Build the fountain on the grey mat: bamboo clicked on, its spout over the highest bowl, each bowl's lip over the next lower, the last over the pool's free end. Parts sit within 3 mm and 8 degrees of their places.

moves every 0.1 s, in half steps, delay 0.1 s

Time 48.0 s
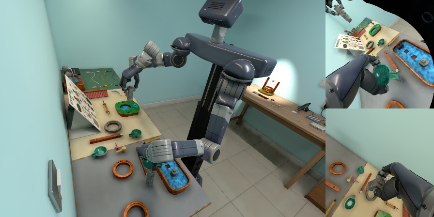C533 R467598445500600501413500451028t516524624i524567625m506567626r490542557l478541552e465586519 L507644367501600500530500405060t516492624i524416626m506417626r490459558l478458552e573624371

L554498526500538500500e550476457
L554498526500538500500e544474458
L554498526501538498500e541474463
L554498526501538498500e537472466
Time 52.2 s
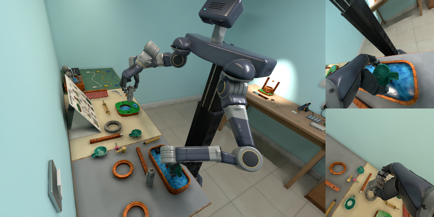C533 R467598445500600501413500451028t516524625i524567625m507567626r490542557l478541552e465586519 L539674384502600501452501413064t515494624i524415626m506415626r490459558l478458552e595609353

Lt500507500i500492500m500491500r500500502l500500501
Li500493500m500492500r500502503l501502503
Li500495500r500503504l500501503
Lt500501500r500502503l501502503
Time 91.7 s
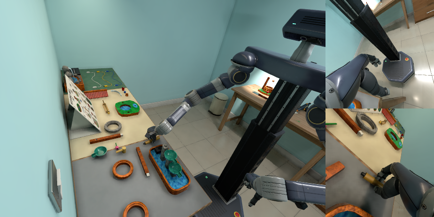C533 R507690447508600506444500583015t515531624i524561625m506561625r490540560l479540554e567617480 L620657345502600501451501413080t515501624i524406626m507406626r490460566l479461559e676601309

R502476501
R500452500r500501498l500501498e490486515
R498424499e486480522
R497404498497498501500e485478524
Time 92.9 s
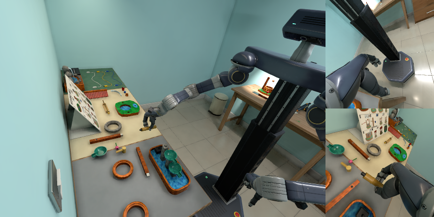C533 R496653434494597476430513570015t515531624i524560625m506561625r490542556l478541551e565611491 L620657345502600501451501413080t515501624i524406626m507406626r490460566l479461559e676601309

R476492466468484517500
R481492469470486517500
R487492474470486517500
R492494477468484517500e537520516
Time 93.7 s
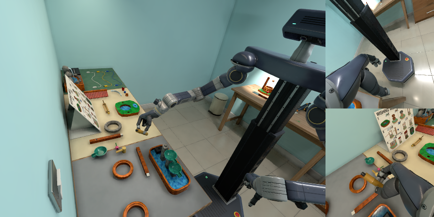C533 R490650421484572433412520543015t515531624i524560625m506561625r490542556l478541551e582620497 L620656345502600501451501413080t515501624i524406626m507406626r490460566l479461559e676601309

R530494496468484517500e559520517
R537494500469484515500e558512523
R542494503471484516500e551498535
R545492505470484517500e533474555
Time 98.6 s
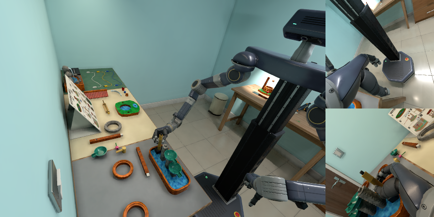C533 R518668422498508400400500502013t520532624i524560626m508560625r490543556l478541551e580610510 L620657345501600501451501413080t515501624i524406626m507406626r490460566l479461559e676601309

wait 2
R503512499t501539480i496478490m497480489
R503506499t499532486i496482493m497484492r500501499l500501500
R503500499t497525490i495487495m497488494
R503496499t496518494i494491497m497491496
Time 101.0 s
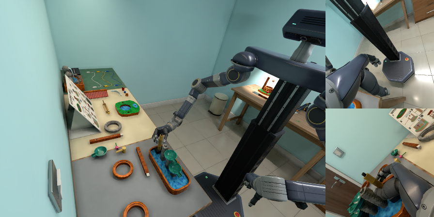C533 R518666422499510400400501501027t515525625i524567626m506567626r490542557l478541552e581608512 L620657345502600501451501413080t515501624i524406626m507406626r490460566l479461559e676601309

Rl501498506
Rr500499503
Ri500500499r500500502l500499504
Rr500500502
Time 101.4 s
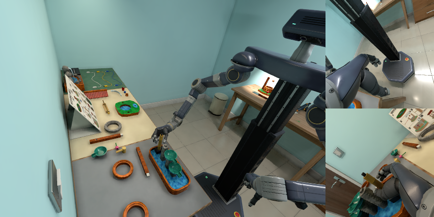C533 R518666422499510400400501502030t515524625i524570625m506569626r490540564l479539558e581608512 L620657345502600501451501413080t515501624i524406626m507406626r490460566l479461559e676601309

hold
Rr500500502
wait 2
R501488519 L502486501
R500472537 L502472501e496476486
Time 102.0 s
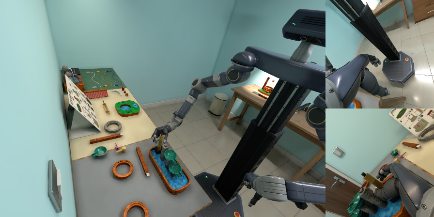C533 R518665424499510400400501502030t515524625i524570625m506569626r490540566l479539559e581608513 L620655345502600501451501413080t515501624i524406626m507406626r490460566l479461559e676601309

R497448537 L502462501e495460476
R491428525 L502462501e495466481
R474418502 L502470501
R458418481 L503478499
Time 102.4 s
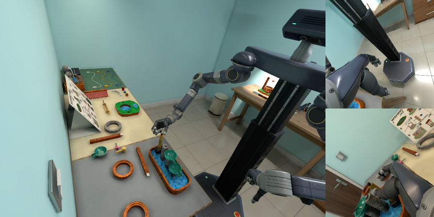C533 R515651429498510401400501502030t515524625i524570625m506569626r490540566l479539559e582598520 L620648345501600500451501413080t515501624i524406626m507406626r490460566l479461559e676595305

R456426473 L503488499
R463438477
R472454484
R483468490
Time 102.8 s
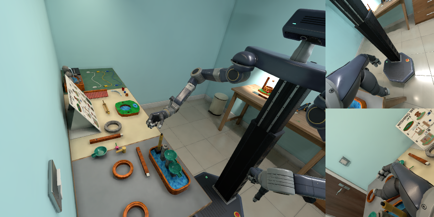C533 R506638424499510401400502501030t515524625i524570625m506569626r490540566l479539559e577592521 L620646345502600501451501413080t515501624i524406626m507406626r490460566l479461559e676594305

R493482496
L502500501
hold
hold
hold
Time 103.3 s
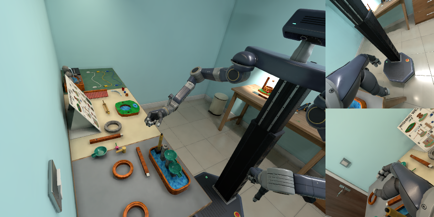C533 R505636423499510400400501502030t515524625i524570625m506569626r490540566l479539559e576591521 L620647345502600501451501413080t515501624i524406626m507406626r490460566l479461559e676594305

hold
B503495500
B509488500
B515479500
B520471500
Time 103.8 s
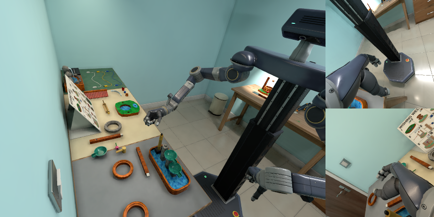C533 R501635425498510401400501502030t515524625i524570625m506569626r490540566l479539559e571591523 L616647347501600501451501413080t515501624i524406626m507406626r490460566l479461559e670594307

B525463499
B530457499
B534452500
B536449500
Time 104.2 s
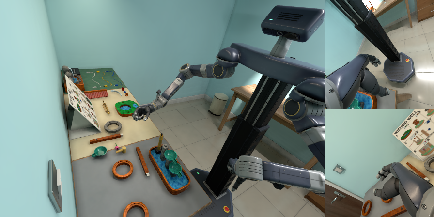C533 R480636435498510401400501502030t515524625i524570625m506569626r490540566l479539559e551591533 L595647357501600501451501413080t515501624i524406626m507406626r490460566l479461559e650594317

B538446499
B539445499
B538445500
B536447500
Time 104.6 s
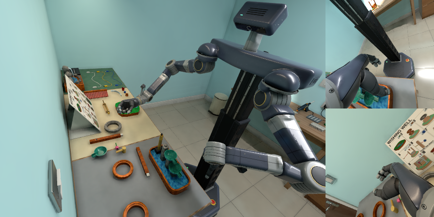C533 R453636448498510400400501502030t515524625i524570625m506569626r490540566l479539559e525591546 L568647370502600501451501413080t515501624i524406626m507406626r490460566l479461559e624594330

B535450499
B532455499
B528461500
B523468500
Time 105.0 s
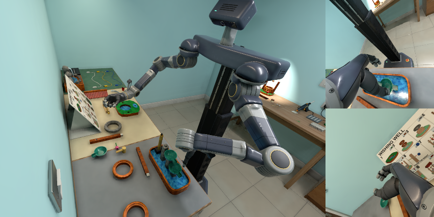C533 R431636460498510400400502502030t515524625i524570625m506569626r490540566l479539559e503591557 L546646381502600500451501413080t515501624i524406626m507406626r490460566l479461559e602594341

B517475500
B511483500
B505492500
hold
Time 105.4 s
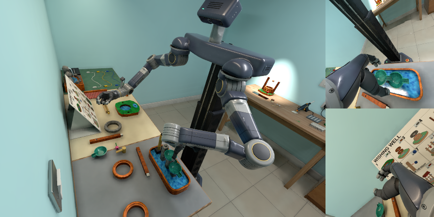C533 R423636464498510400400502502030t515524625i524570625m506569626r490540566l479539559e495591561 L537646386502600500451501413080t515501624i524406626m507406626r490460566l479461559e594594345

hold
hold
hold
hold
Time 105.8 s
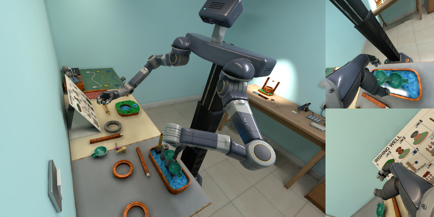C533 R424636463498510401400501502030t515524625i524570625m506569626r490540566l479539559e495591561 L538647385502600501451501413080t515501624i524406626m507406626r490460566l479461559e593594345

hold
hold
hold
hold
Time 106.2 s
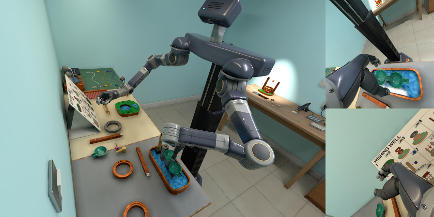C533 R423636464498510400400501502030t515524625i524570625m506569626r490540566l479539559e495591561 L538647385502600501451501413080t515501624i524406626m507406626r490460566l479461559e593594345

L480506503500494500500t500498500m500501500
L454512509500488500500t500490500i500509500m500509500
L429518513500484500500t500488500i500511500m500511500
L412524515499480502500t500489500i500510500m500512500
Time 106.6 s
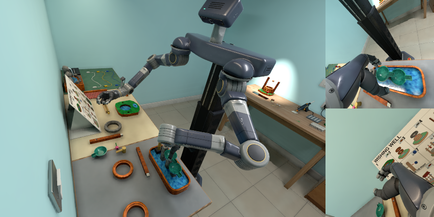C533 R423636464498510401400501502030t515524625i524570625m506569626r490540566l479539559e495591561 L528649387502600501458502409064t515493625i524414626m507414626r490460566l479461559e586597345

L402526517499476502500t500489500i500511500m500512500e424512510
L399528518499474502500t500490500i500511500m500511500e423506512
L398528519499474502500t500492500i500505500m500506500e421506518
L399528522499474502500t500498500i500504500m500503500e423508524
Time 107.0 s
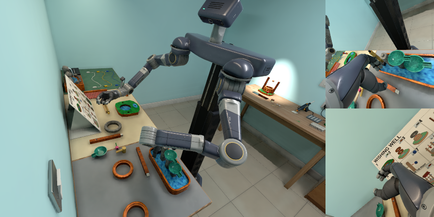C533 R423636464498510400400501502030t515524625i524570625m506569626r490540566l479539559e495591561 L506655390502600501475501403039t515481625i524425626m507427626r490460566l479461559e568599348

L400530527499472502500t500501500e427508528
L404532534498470504500t500496499i500505499m500503499r500500499l500499499e433510534
L410534547498466504500t500498500i500501500m500500499r500500501l500499500e441512536
L418538558500464504500m500499500r500500501l500500501e448516540
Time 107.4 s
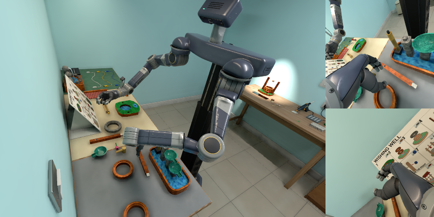C533 R423636464498510400400501502030t515524625i524570625m506569626r490540566l479539559e495591561 L485663398502600500497500400034t516478624i524429625m506429625r490460565l479461559e553601355

L427540567500464504500e456518542
L435540572498464504500e461518542
L446536566499466502500e466516541
L455530557501470503500e472512535
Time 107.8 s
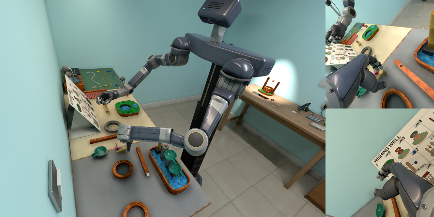C533 R423636464498510400400501502030t515524625i524570625m506569626r490540566l479539559e495591561 L470671413502600500523500403036t515479625i524428626m507427625r490460566l479461560e544604365

L469524540500478504500
L482518524499488502500
L492510510499494502500
L499502502501498503500
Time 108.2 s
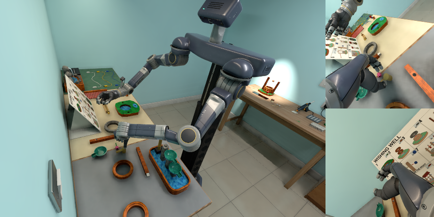C533 R423636464498510400400501502030t515524625i524570625m506569626r490540566l479539559e495591561 L465676419501600500534499406036t515479625i524428626m507427625r490460566l479461560e541606369

hold
hold
hold
hold
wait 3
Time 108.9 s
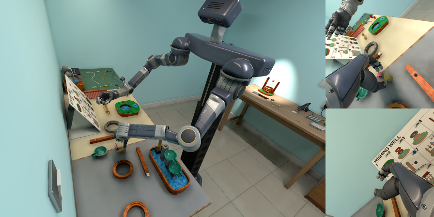C533 R423636464498510400400501502030t515524625i524570625m506569626r490540566l479539559e495591561 L465676419500600500534500406036t515479625i524428626m507427625r490460566l479461560e541606369

L505516498
L505534498
L504542500
L503540499
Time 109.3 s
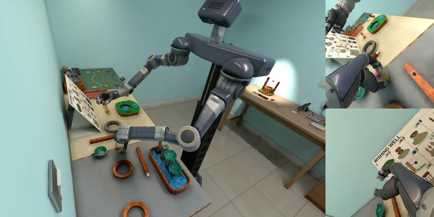C533 R423636464498510400400501502030t515524625i524570625m506569626r490540566l479539559e495591561 L465682419500600500534500406036t515479625i524428626m507427625r490460566l479461560e541608371

L503536499
L501528498
L503514499
hold
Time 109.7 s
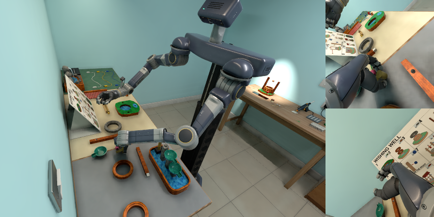C533 R423636464498510400400501502030t515524625i524570625m506569626r490540566l479539559e495591561 L465688419500600500534500406036t515479625i524428626m507427625r490460566l479461560e540610375

L503498499
Lt500495500i500506500m500505500
hold
Lt499495500i500507500m500505500
Lt499495500i500507500m500506500
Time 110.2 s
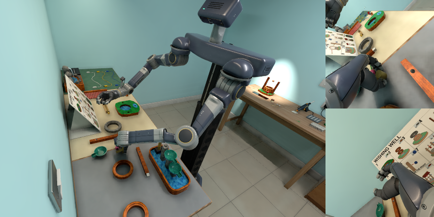C533 R423636464498510400400501502030t515524625i524570625m506569626r490540566l479539559e495591561 L465688419500600500534500406026t516474625i524433626m506432625r490460566l479461560e540610375

Lt500495500i500507500m500505500
Lt500495500i500507500m500506500
Lt500500499i500502499m500506500
Lt500496499i499504499m500501499
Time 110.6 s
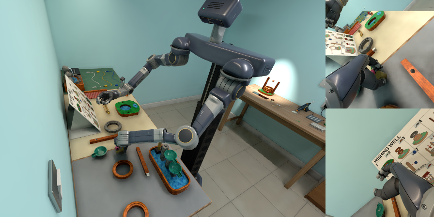C533 R423636464498510400400501502030t515524625i524570625m506569626r490540566l479539559e495591561 L465688419500600500534500406018t515472625i524439627m507438626r490460566l479461560e540610375

Lt501491497i499505498m500502498r500500498l500500498
Lt501488497r500500497l501500497
Lm500503499r500500497
Li499506498r500500497l501499497
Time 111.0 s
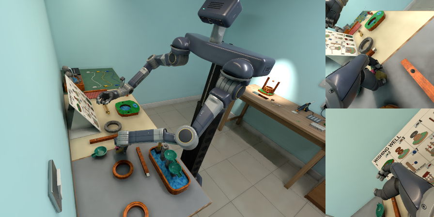C533 R423636464498510400400501502030t515524625i524570625m506569626r490540566l479539559e495591561 L465688419500600500534500406016t515470624i524440626m507438625r490460564l479461558e540610375

Lm499504498r500500497
Lr500500497l500500498
Lt502490498r500500497l500500498
R505500496t500496500i500503501m500503500 L503496499i498506498l500500498
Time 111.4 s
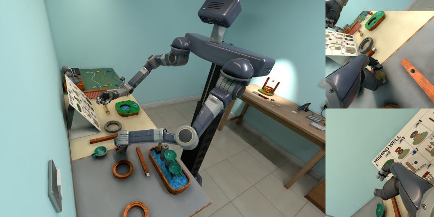C533 R423636464498510400400501502030t515524625i524570625m506569626r490540566l479539559e495591561 L465688419500600500534500406016t514470624i525440626m506438625r490460561l479460555e540610375

R506510481506500501500t500488500i500512501m500512500 L503476499m500504499r500499497l500499498
R510524462513500501500t500480500i500519500m500520500 L504452497t502489497i498507498l500499498e503482474
R513540439521498500500t500479499i500521499m500521499 L509428487500494500500e514474458
R516550422527498501500 L516414475500488500500t501489497r499499499l500499499e529474447
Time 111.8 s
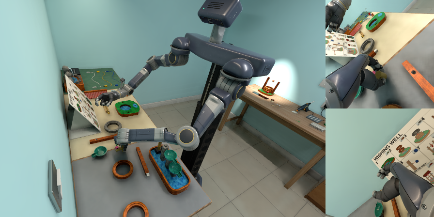C533 R424640458498516401400501502062t515509625i524585626m506586626r490540566l479539559e494596558 L465681419500600500535500406016t515470624i524440626m506438625r491459557l479459552e542607369

R517554416534500500500 L528420454500478500500t501488497m500505498l500499499e548482442
R518552418537500500500t500497500m500502500 L537436436500468500500i499508498r500499499e567490441
R517542427538498501500 L544450428501464498500r500498499e576492448
R514536437538500501500 L542458427501464498500e576494457
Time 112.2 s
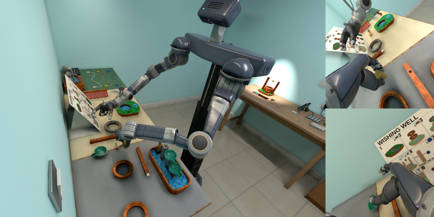C533 R427653440500540408400501500082t515498624i524595625m506595625r490540566l479539559e501615545 L471665407500600500552500415016t515470624i524440626m506438625r490458556l478458551e557604356

R512530449538500501500 L542460427500462500500e576494466
R509528459539500499500 L542462427500462500500e575492471
R508522465539500499500 L542462427500464500500
R508520468538502501500 L542464427501464498500
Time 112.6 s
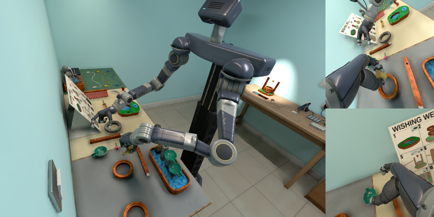C533 R429660430501565424400501500082t515498624i524595625m506595625r490540566l479539559e506627528 L480657391499600500574501433016t515470624i524440626m506438625r490457556l478458551e574603350

R507516467538502501500e461498455 L542462427501464498500
R507518467538500501500e443484459 L541460429498462499500
R504516468538500501500 L539460428498462499500
R507516467538500501500 L540462426500464500500e557484495
